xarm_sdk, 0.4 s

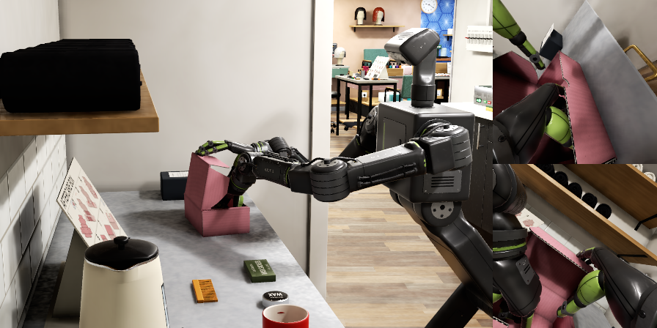R 573 -188 157, 76 16 -63, 61 15 78, 96, tips 15 -13 123, 21 112 122, 4 113 123, -13 110 121, -28 104 103. L 552 -115 13, 25 6 -97, -28 96 -1, 72, tips 13 14 122, 15 -104 124, 6 -43 74, -10 -40 66, -22 -39 60. Base. Camera 815 1769 576, -17 -97 -20, -99 17 0
right.set_servo_cartesian([572.9, -187.6, 156.5, 128.8, 1.0, 103.0])
right.set_gripper_position(850)
right.move_thumb(15.4, -12.6, 122.7)
right.move_index(21.1, 111.7, 121.7)
right.move_middle(3.7, 113.5, 123.1)
right.move_ring(-12.8, 110.5, 120.5)
right.move_little(-27.8, 103.5, 102.7)
left.set_servo_cartesian([552.2, -115.1, 12.5, -179.2, 14.7, -163.3])
left.set_gripper_position(641)
left.move_thumb(13.2, 13.5, 122.1)
left.move_index(14.6, -104.4, 123.7)
left.move_middle(6.4, -43.4, 74.2)
left.move_ring(-9.5, -40.4, 66.1)
left.move_little(-21.6, -38.8, 59.5)
base.move(0.0, 0.0, 0.0)

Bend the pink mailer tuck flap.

right.set_servo_cartesian([578.0, -187.3, 135.7, 132.8, 0.4, 103.0])
right.set_gripper_position(798)
right.move_thumb(15.4, -12.5, 122.7)
right.move_index(21.2, 91.2, 128.4)
right.move_middle(4.7, 90.4, 126.8)
right.move_ring(-11.8, 98.5, 123.5)
right.move_little(-28.1, 104.0, 102.7)
left.set_servo_cartesian([551.8, -111.8, -5.1, -179.5, 14.0, -163.4])
left.set_gripper_position(509)
left.move_thumb(19.8, 0.9, 125.2)
left.move_index(18.1, -91.0, 127.2)
left.move_middle(6.4, -43.4, 74.1)
left.move_ring(-9.6, -40.6, 66.1)
left.move_little(-21.4, -39.3, 58.8)
base.move(0.0, 0.1, 0.0)
